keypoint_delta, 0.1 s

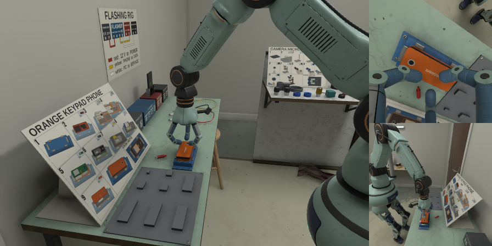R 1 435 783, 1 100 0, -17 0 -98, 30, tips 0 -23 133, 20 12 133, -20 12 132. Base. Camera 496, 0 41 91, 100 1 0

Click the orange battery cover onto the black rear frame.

R512478493504500526495500472t500486506i513507507m487507507 B500500500
